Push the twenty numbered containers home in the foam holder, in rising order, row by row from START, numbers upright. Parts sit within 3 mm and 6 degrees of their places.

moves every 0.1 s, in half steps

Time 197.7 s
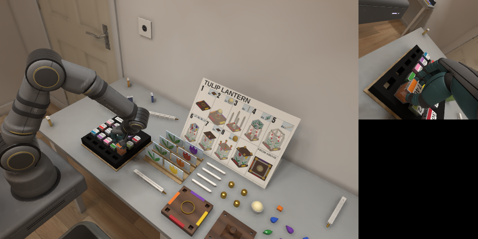C541 R450685423500600500420500560022t513521604i518555605m503556605e420584391

R500530500
hold
hold
hold
hold
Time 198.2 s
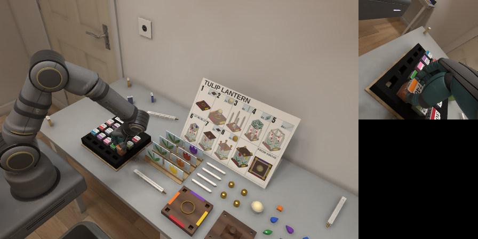C541 R450688423500600500420500560022t513521604i518555605m503555604e422585392

hold
R500504500t501512497i499493498m501496499
R500498500t500499500i500499500m500499500
R500494500i500501500m500501500
R503488500t500499500i500502500m500502500
R505474497t500499500i500502500m500502500
R511464493t500498500i500503500m500503500
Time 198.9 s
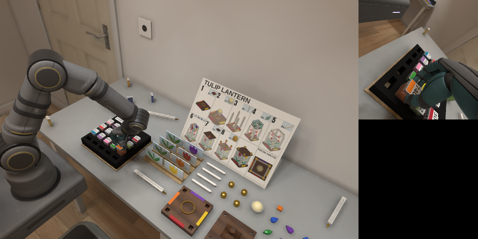C541 R450685423500600500420500560028t512518604i518558605m503558605e421584391

R522470482t500494500i500509500m500508500
R533484475m500508500
R530506478m500505500e515510507
R518522486t500499500i500501500
R507532495
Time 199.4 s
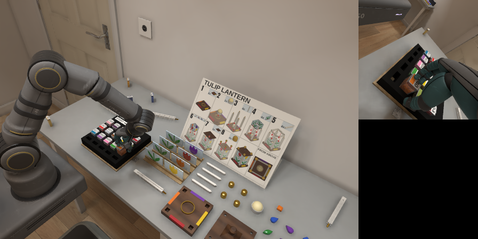C541 R455684420500600500420500560040t512513604i518566605m503565605e422585391

R500538500
R503552500m500501501
R503558500i499500500
R503552500
hold
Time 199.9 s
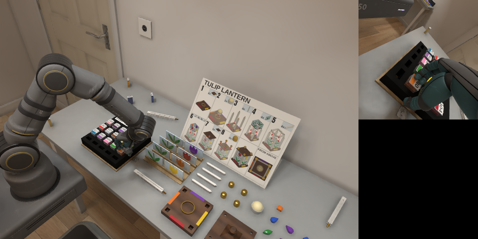C541 R455690420498600501420498560039t512513604i518565604m503564604e426588392

Ri500501501m501503502
hold
Ri500501502m501503503
Rm501504503
R501512498t501502500i500500501m500502501
R501498498t501508499i500496500m500499500
R483476509495498496500t501514498i500492499m500496500
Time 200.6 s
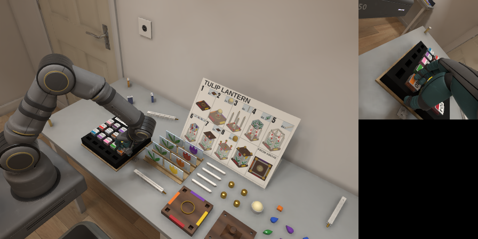C541 R455690420499600501420498561035t513517604i518565605m503564605e426588392

R452448526498492496500t501519496i499487498m501494499
R416438548498480499500t500496501i500501500m500499500
R387452569500464500500i500505501
R370476581500450503500m500503501
R359490588502442504500
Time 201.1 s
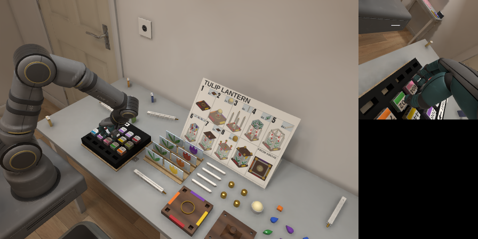C541 R436681431499600500410499543033t513517605i518562605m503563605e414581391

R352496584502438507500
R342500577502436507500
R339500572501436508500
R337500570502436507500
R342500571499436507500
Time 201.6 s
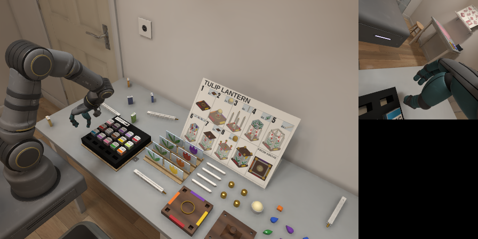C541 R403681447495600499400495499035t513516605i518563605m504563605e408582398

R344500575499436507500e473528570
R347500578499438507500e470538580
R346500579499438507500
R350502578499438507500
R355504574498438506500
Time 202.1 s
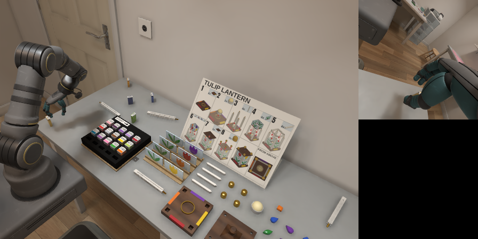C541 R371681463492600495411490455035t513516605i518563605m504563605e402590415

R379512563499444504500
R413520546499456504500
R451522527500472503500
R479514511500486503500
R495506503502494501500
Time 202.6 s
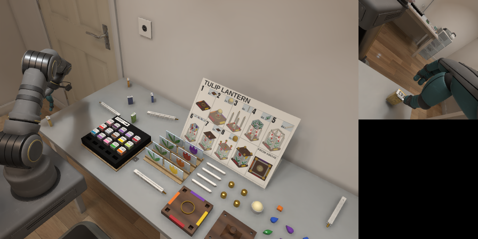C541 R356684471491599492425488435035t513516605i518563605m504563605e395603428

hold
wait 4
R504498498
hold
hold
hold
